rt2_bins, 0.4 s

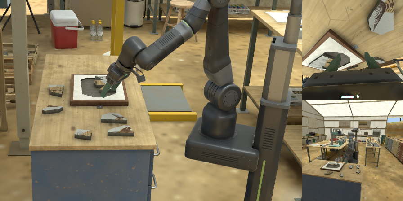R 480 209 985, 46 -8 -88, 16 99 0, 73. Base. Camera -173 1927 1770, 24 -88 -41, -95 -29 6

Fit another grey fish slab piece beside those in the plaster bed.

0 107 170 120 129 131 184 86 128 128 128
